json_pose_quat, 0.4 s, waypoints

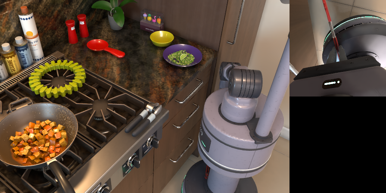R 23 -170 293, 20 25 -95, -92 39 -9, 11. Camera 555 896 1809, -10 -74 -67, -99 13 0
{"arm": {"position": [0.023, -0.170, 0.293], "rotation": [0.155, -0.551, 0.818, 0.051], "gripper": 0.011}}

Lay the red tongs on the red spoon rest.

{"arm": {"position": [0.022, -0.170, 0.296], "rotation": [0.153, -0.553, 0.818, 0.052], "gripper": 0.005}}
